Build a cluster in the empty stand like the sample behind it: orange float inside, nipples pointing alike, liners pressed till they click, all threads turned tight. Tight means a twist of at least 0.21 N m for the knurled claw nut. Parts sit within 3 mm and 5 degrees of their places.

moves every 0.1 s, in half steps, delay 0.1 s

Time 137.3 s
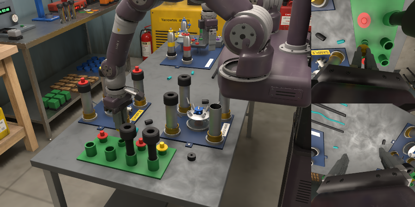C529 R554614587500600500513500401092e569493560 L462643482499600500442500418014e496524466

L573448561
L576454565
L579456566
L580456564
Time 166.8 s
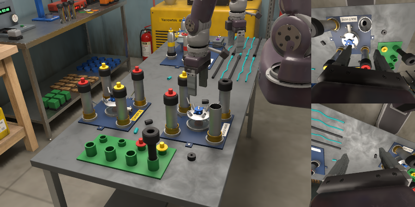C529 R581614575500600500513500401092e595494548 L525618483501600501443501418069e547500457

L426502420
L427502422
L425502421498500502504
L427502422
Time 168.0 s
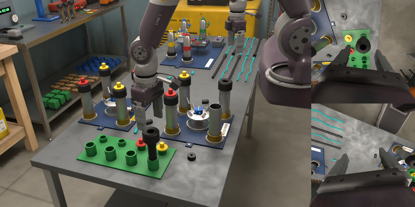C529 R581614575500600500513500401092e595493548 L488623445501600500442500418073e526507436

hold
L502518500
L500536500
L500540500
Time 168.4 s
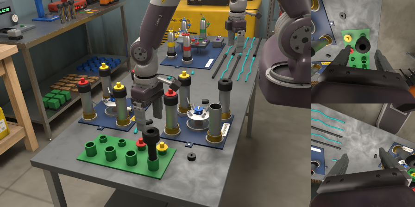C529 R581614575500600500513500401092e595494548 L489625445500600500442500418073e524510437

L502534500
L502528500
L504524499500500502469
L502516498
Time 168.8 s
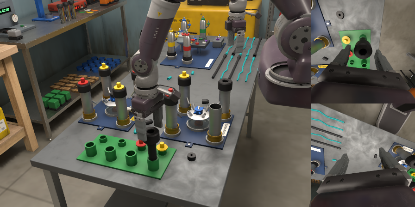C529 R581614575500600500513500401092e596493548 L488633445500600500442500418073e521515438

L500504498
L500500498500500500500
hold
hold
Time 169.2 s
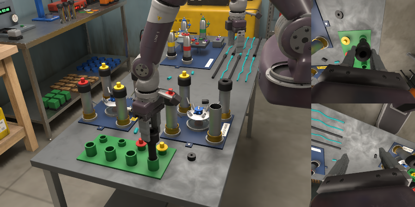C529 R581614575500600500513500401092e595494548 L488634445500600500442500418043e521516438

hold
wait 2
L502474500
L502446500
L502416500
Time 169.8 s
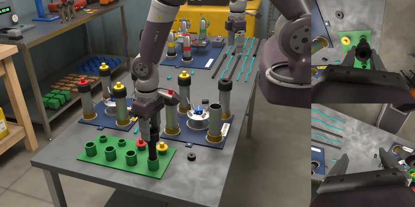C529 R581614575500600500513500401092e595494548 L488631445500600500442500418043e523512437

L509396502
L530396514
L552410529
L569430544
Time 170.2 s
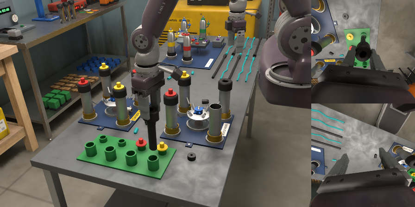C529 R581614575500600500513500401092e595494548 L492611448499600500442499418043e536497437

L583442551
L590450553
L590452553
L590452553
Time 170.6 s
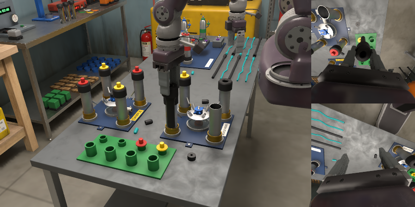C529 R581614575500600500513500401092e595494548 L509599458499600499442499418043e552487439

L592450553
L594456552
L594462554
L592478555
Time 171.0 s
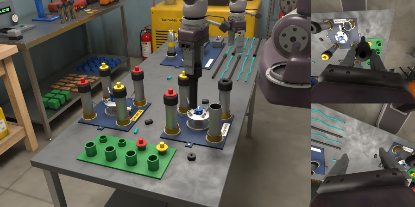C529 R581614575500600500513500401092e595494548 L529589470499600499442498418043e566482438

L588496552
L561516535
L530530516
L511524504
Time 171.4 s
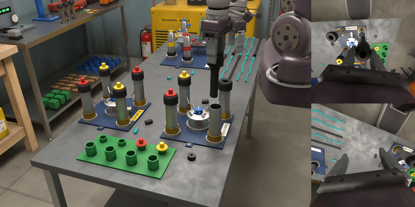C529 R581614575500600500513500401092e595494548 L543590479499600499442498418043e569482441

hold
hold
hold
L502500498
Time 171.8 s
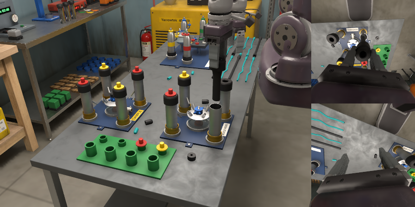C529 R581614575500600500513500401092e595494548 L544592480500600499442499418043e569483441

L501512496
L499524494
L499528494
L500524498
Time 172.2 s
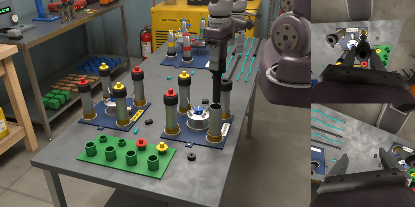C529 R581614575500600500513500401092e595494548 L544596479500600499442499418043e567484444

L502520498
L502518498
hold
hold
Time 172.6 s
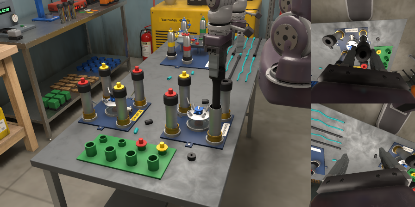C529 R581614575500600500513500401092e595494548 L544600479500600499442499418043e565486446

hold
hold
L502510498
L502528498
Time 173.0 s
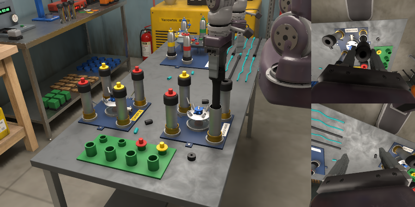C529 R581614575500600500513500401092e595494548 L544601479500600499442499418043e565486447

L500546498
L500558498
L502564498
L502566498
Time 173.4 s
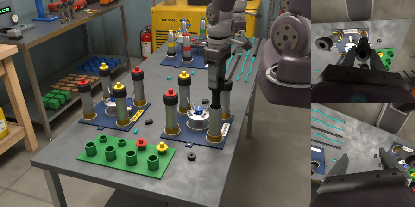C529 R581614575500600500513500401092e595494548 L544613479500600499442499418043e560493455

L501562496
L501556496
L502544498
L502534498
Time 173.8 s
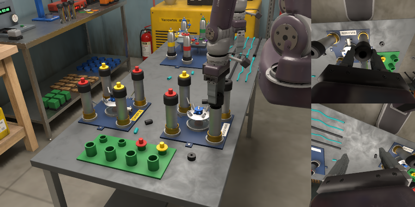C529 R581614575500600500513500401092e595494548 L544626479500600499442499418048e555502462

L502522498
L502516498
L502510498
L502512498
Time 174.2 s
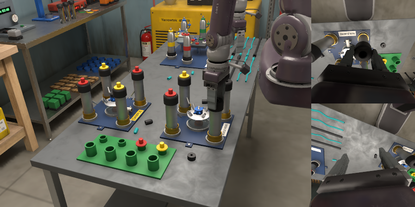C529 R581614575500600500513500401092e595494548 L544629479500600499442499418051e554505464

L500514498
L500516498
hold
hold
L500510500
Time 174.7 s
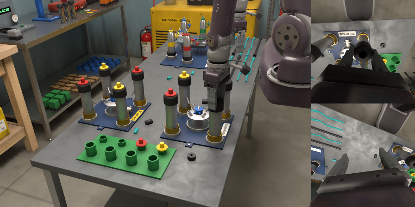C529 R581614575500600500513500401092e595494548 L544629479499600500442499418051e554505464

L500504500500500498510
L500500498500500498509
L502500498
hold
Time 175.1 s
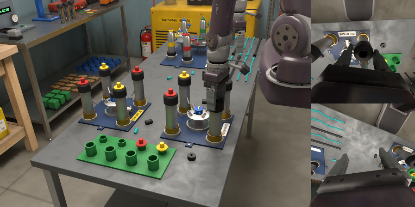C529 R581614575500600500513500401092e595494548 L544629479500600499442499418061e554505464

hold
hold
hold
hold
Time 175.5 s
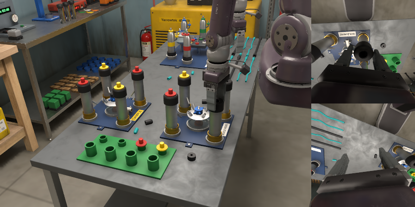C529 R581614575500600500513500401092e595494548 L544629479500600499442499418061e554505464

hold
L500474498
L493452495500500502496
L466450485
L433462476500500500494
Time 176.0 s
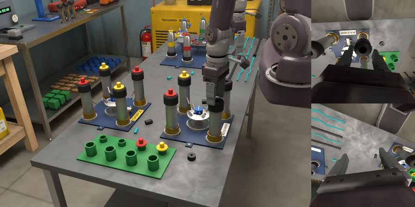C529 R581614575500600500513500401092e595494548 L541622478499600500442499418057e555499459

L413488470
L405516468500500500496
L405540468
L411554469500500502495
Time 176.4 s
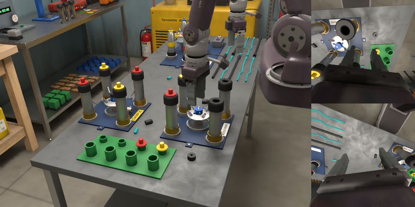C529 R581614575500600500513500401092e595494548 L521624473501600500442500418047e543503455

L415562470
L420564471498502502495
L420564471
L424562474
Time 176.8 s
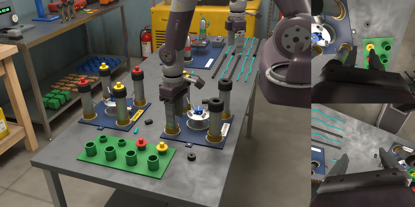C529 R581614575500600500513500401092e595493548 L504637467501600500442500419037e528516453

L446556479
L473544488
L490524494
hold
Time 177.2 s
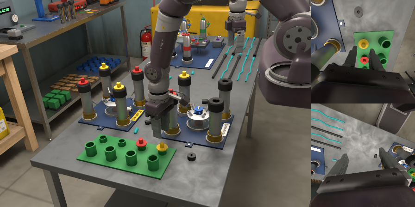C529 R581614575500600500513500401092e596493548 L496647464501600500442500419037e521526452

L500500498
hold
L500502498
L500520498
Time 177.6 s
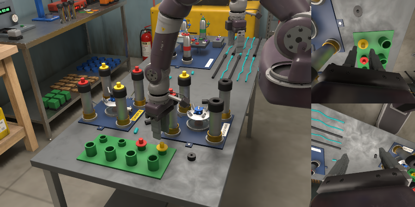C529 R581614575500600500513500401092e595493548 L496647464500600499442500419037e521526452

L502540498
L503546497
L502540500
L502532500
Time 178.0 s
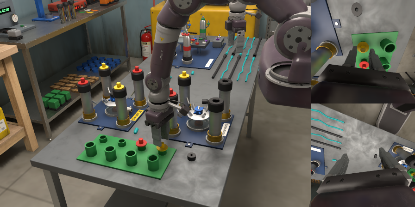C529 R581614575500600500513500401092e596493548 L496656464500600499442500419037e519534454

L502526498502500500471
L502514498
L502506498
hold
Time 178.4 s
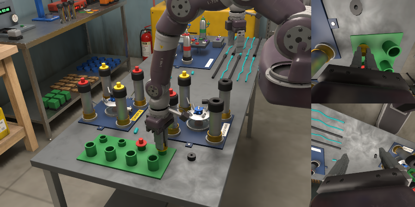C529 R581614575500600500513500401092e596493548 L496660464500600500442500419015e518537454

hold
hold
hold
L502478498
L503452497
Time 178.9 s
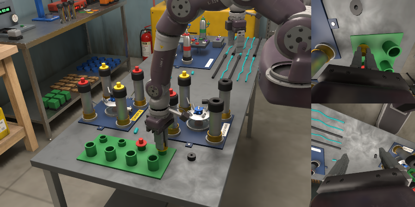C529 R581614575500600500513500401092e595494548 L496658464500600500442500419014e518536454

L508424500
L520408506
L541406511
L561414517
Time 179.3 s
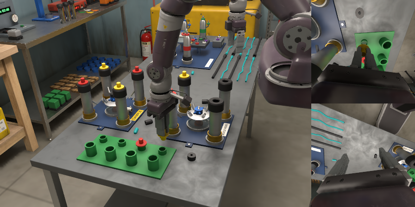C529 R581614575500600500513500401092e596493548 L500641466499600500442500419014e525519453

L572424520
L577428523
L579430523
L579430523500500498500
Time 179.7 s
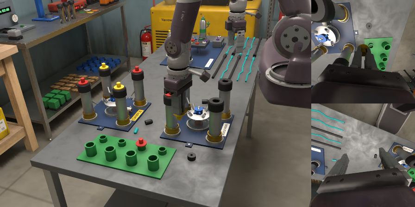C529 R581614575500600500513500401092e595494548 L516625471499600500442500419014e539504454

L583434524
L587438523
L590446525
L590458525
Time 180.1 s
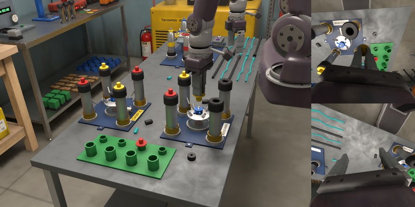C529 R581614575500600500513500401092e595494548 L533612476499600500442499419014e555493452

L568484519
L544504513
L520508506
hold
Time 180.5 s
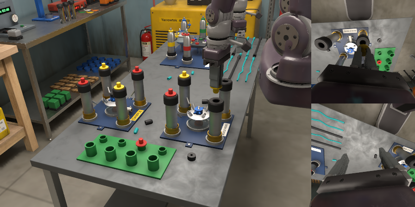C529 R581614575500600500513500401092e595494548 L544611479500600500442500419014e561491453

hold
hold
L502502498
L501516496
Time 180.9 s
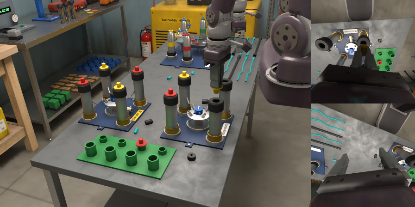C529 R581614575500600500513500401092e595494548 L544611479500600500442500419014e561491453

L501532496
L499538496
L500534498
L502532498
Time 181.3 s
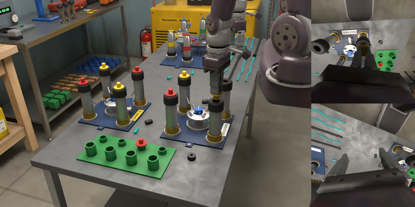C529 R581614575500600500513500401092e595494548 L544618479500600499442500419014e558496458

L502528498
L501520496
L500512498
L502510498
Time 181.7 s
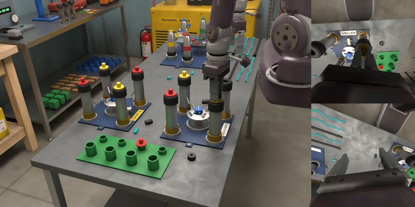C529 R581614575500600500513500401092e595494548 L543623479500600500442500419014e556500461

L502508498
L502512498
L502514498
L501518496
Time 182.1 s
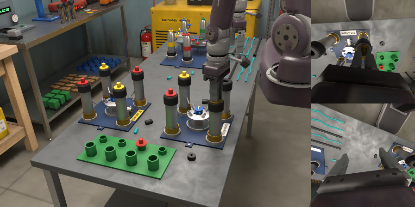C529 R581614575500600500513500401092e595494548 L544623479500600500442500419014e556500461

hold
hold
L502510498
L502504498500500500516
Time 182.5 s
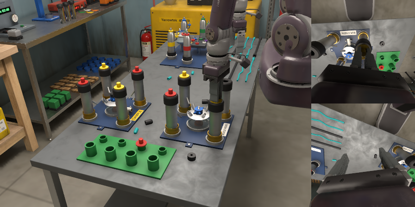C529 R581614575500600500513500401092e595494548 L544623479500600500442500419014e556500461

L502500498
hold
hold
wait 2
L501476496
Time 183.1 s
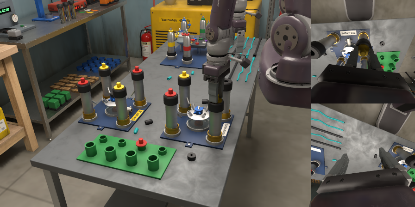C529 R581614575500600500513500401092e595494548 L544623479500600500442500419030e556500461

L498454492500498500500
L486448483500490500500
L475458471500480500503
L464480461500470500500
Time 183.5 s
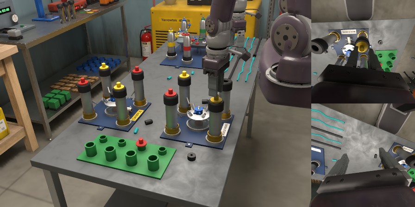C529 R581614575500600500513500401092e595494548 L542615477500600500446500416030e558493454

L457500456500466500503
L452522453498464500500
L452542453498464500504
L460566460498468500500
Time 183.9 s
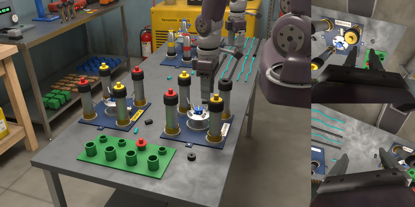C529 R581614575500600500513500401092e595494548 L532617468501600500469500405040e550496451

L467586464500474502503
L474598469500478502500
Re500500502 L475600471500480502504e444590507
L475598471500480502500
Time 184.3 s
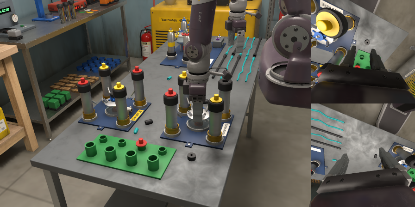C529 R581614575500600500513500401092e595493548 L525635462501600500487500401047e536513453

L477592472500482502500
L485574479500486502500
L493554487
L499528494
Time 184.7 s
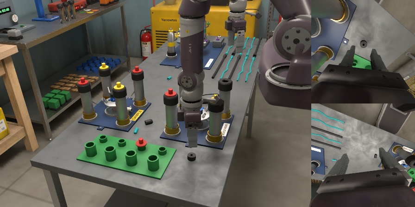C529 R581614575500600500513500401092e595493548 L521653457501600500499500400047e528528453

L502508498
hold
hold
hold
